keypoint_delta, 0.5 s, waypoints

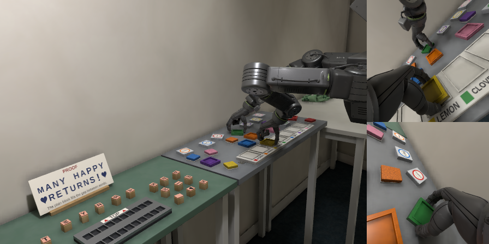R 241 540 1599, 0 100 0, -99 0 17, 53, tips 13 7 104, 20 73 105, 5 73 105, -8 34 53, -18 33 48. L 348 529 1410, 0 100 0, 74 0 -67, 53, tips 14 -7 104, 20 -72 106, 5 -72 105, -8 -35 47, -19 -35 42. Base. Camera 555, -1 29 96, 100 5 0

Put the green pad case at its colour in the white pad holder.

R500501500484499503514499498t501520498i499490500m500490499r500500496l500500496 L499500500505499496498499502t500503500i500497500m500498500r500500500l500500500 B500500500
